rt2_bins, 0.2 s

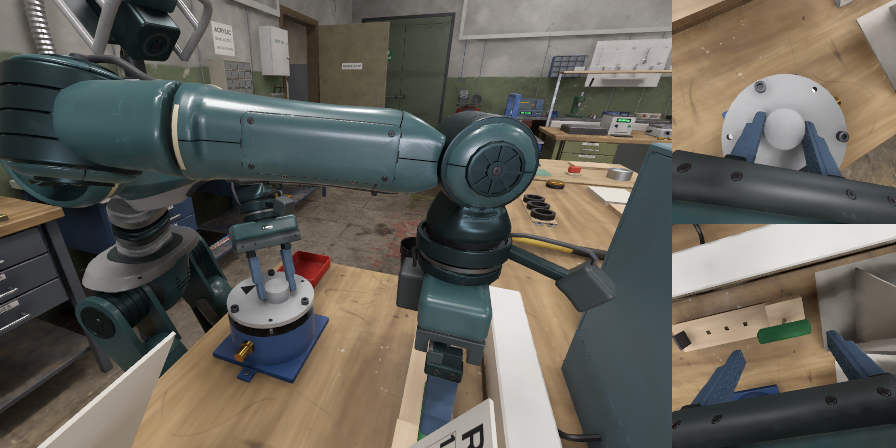R 599 -392 187, 1 -1 -100, -20 -98 1, 96. L 360 -190 118, 27 -37 -89, -79 -61 1, 43. Base. Camera 534 -627 443, -14 90 -40, 99 16 0

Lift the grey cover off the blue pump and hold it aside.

0 128 128 128 128 128 128 124 130 129 135 128 128 128 178 128 128 128
